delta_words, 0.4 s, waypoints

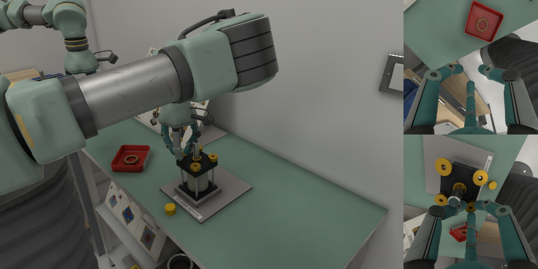R -66 422 640, 0 100 0, -89 0 -45, 18, tips 0 -17 147, 15 8 146, -14 9 147. L -347 347 823, 0 100 -1, 70 0 -71, 34, tips 0 25 146, 21 -13 147, -22 -13 147. Base. Camera 566, -1 50 86, 100 3 0

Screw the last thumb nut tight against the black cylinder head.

R up 5 ccw 29 close 1t500500499i499500500m499498501 L right 0 tipaway 0 open 1t500500501i500500500m500500500 B500501500
